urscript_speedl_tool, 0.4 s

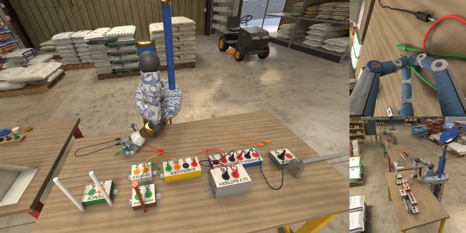R -329 685 622, -78 61 -17, 59 79 13, 7, tips 0 -9 144, 12 3 145, -12 4 145. Base. Camera 714, -3 60 80, 100 6 0

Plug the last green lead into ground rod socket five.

speedl(in_tool([-0.001, -0.038, -0.030, 0.00, 0.00, 0.00]), a=5)
rq_move(254)
set_thumb([0.000, 0.000, 0.000])
set_index([0.000, 0.000, 0.000])
set_middle([0.000, 0.000, 0.000])
set_base([0.000, 0.000, 0.000])
